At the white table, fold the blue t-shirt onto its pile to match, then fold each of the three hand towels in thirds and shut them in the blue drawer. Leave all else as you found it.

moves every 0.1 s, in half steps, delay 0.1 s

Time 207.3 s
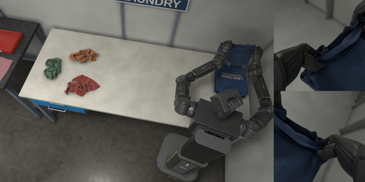C563 R727815502516539591507408539000t519546599i517570608m501543607r489556603l477558592e732838382 L685815515549539578479592467002t515468604i518453606m504454605r489458603l477459592e593847446

R544500528494502501500 L542502521494498505500
R544502528493502500500 L540502520
R542502527493502500500 L540502520495498504500
R542500527493502500500 L541500518495498504500
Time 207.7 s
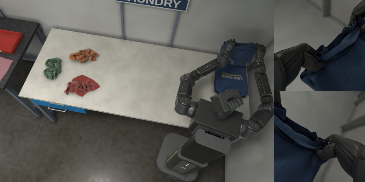C563 R734816507516543589508410542000t519546599i517570608m501543607r489556603l477558592e732834386 L692816518548543577477590464002t515468604i518453606m504454605r489458603l477459592e600842446

R542500527493502502500 L541500518492498504500
R544500528493502502500 L541502518
R544500528494502501500 L541502518492500504500e552448494
R544502528494500501500 L541504518e552442494
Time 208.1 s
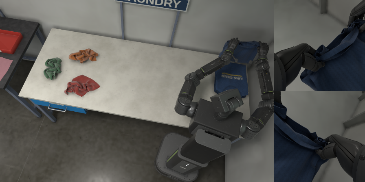C563 R741816512516547587509411546000t519546599i517570608m501543607r489556603l477558592e731829390 L699816522546546576476589461002t515468604i518453606m504454605r489458603l477459592e608837445

R541502526494500501500 L537500518495498504500e550436493
R527500518 L525498514e539448492
R514496508497502500500 L511496506e525468494
hold
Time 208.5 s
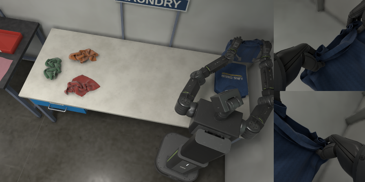C563 R748817517516549586509413548000t519546599i517570608m501543607r489556603l477558592e728824395 L706817525545549575474587458002t515468604i518453606m504454605r489458603l477459592e616828444

hold
hold
hold
hold
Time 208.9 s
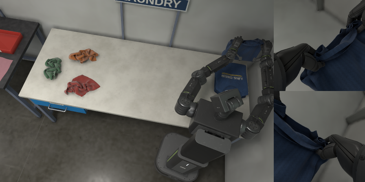C563 R749817518516550585509413549000t519546599i517570608m501543607r489556603l477558592e727823396 L707817526545549575474587458002t515468604i518453606m504454605r489458603l477459592e617827444

hold
R494496495 L491496496
hold
L491496496
